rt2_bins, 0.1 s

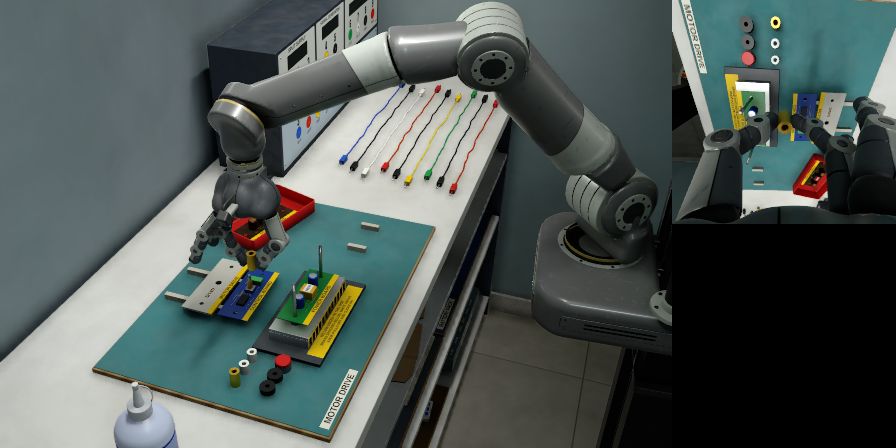R 655 188 190, 1 0 -100, 100 -10 1, 13, tips 0 -19 176, 30 98 175, 0 18 178, -30 96 176. Base. Camera 207 1214 992, 23 -80 -55, -96 -27 -1

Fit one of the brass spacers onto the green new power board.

0 118 113 128 128 128 128 255 128 128 128 128 128 128 128 128 128 128 128 128 128 128 128
